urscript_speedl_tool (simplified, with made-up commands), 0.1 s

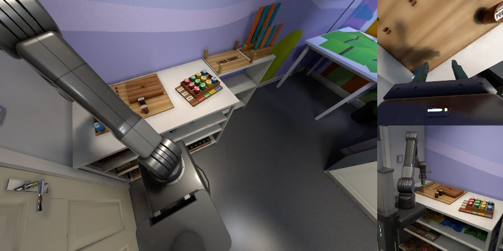R -461 611 450, 1 100 0, 99 -1 -12, 58. Base. Camera 720, 0 86 51, 100 0 0

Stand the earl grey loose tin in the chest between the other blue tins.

speedl(in_tool([-0.147, -0.181, 0.001, 0.02, 0.03, 0.00]), a=5)
rq_move(120)
set_base([0.000, 0.000, 0.00])
